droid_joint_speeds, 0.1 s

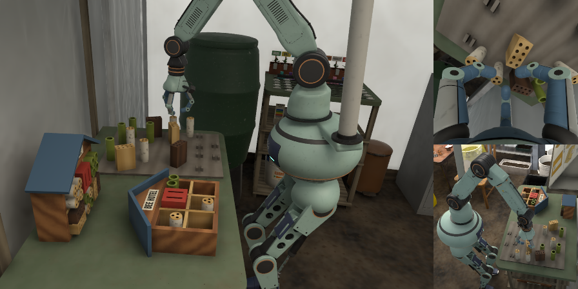R joints 17 28 111 4 34 -30, 428 -135 124, 1 0 -100, 98 17 1, 36, tips 0 -26 133, 23 13 133, -22 13 133. Torso joints 286. Base. Camera 407 1110 581, -11 -90 -43, -99 9 7

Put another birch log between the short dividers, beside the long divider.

[0.28, 0.25, -0.27, 0.16, 0.06, -0.50, 0.75, 0.000, 0.000, 0.000, 0.000, 0.000, 0.000, 0.000, 0.000, 0.000, 0.000, 0.000, 0.000, 0.00]
